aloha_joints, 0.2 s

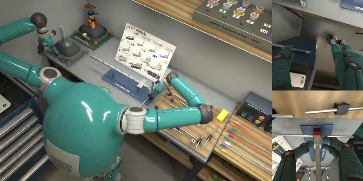R joints 70 75 -65 111 99 -59 -127, 443 -190 80, 4 43 -90, -99 12 1, 24, tips 0 -20 144, 12 22 147, -12 20 146. L joints 94 130 -51 135 -50 100 -55, 215 377 334, 0 0 -100, 0 -100 0, 126, tips 0 75 145, 12 -74 147, -12 -74 147. Torso joints 464. Base. Camera -405 -403 1186, 58 23 -78, 43 -90 6
[1.636, 2.276, -0.882, 2.359, -0.868, 1.742, -0.961, 1.00, 0.000, 0.075, 0.145, 0.012, -0.074, 0.147, -0.012, -0.074, 0.147, 1.224, 1.311, -1.140, 1.937, 1.733, -1.021, -2.213, 0.19, 0.000, -0.020, 0.144, 0.012, 0.022, 0.147, -0.012, 0.020, 0.146, 0.464, 0.000, 0.000, 0.000]

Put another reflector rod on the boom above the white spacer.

[1.632, 2.272, -0.885, 2.358, -0.872, 1.740, -0.960, 1.00, 0.000, 0.075, 0.145, 0.012, -0.074, 0.147, -0.012, -0.074, 0.147, 1.361, 1.329, -1.134, 1.965, 1.752, -1.190, -2.121, 0.21, 0.000, -0.023, 0.145, 0.012, 0.022, 0.146, -0.012, 0.021, 0.146, 0.465, 0.000, 0.000, 0.000]
